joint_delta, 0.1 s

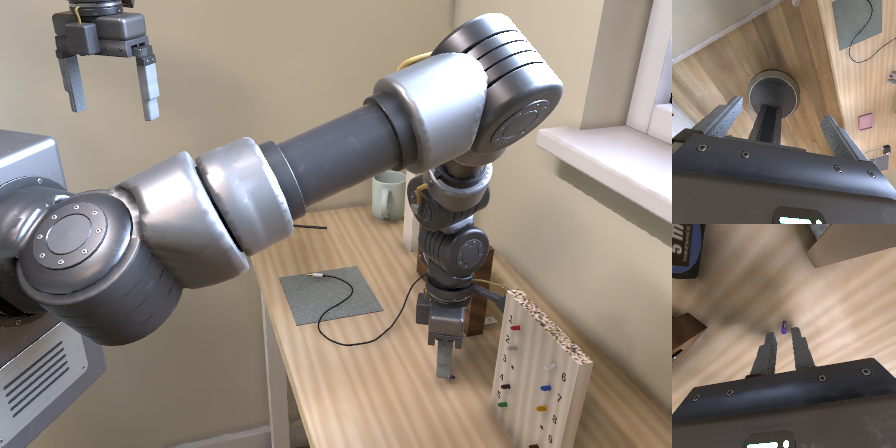R joints -58 134 14 102 -36 11 40, 468 -489 25, 0 -2 -100, -99 -13 0, 22. L joints 157 -4 -119 100 -37 60 -154, 386 -22 400, 0 0 -100, 0 -100 0, 110. Torso joints 648. Camera -260 -586 631, 83 31 -46, 35 -94 0

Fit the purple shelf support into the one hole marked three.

R492500502499504496500500
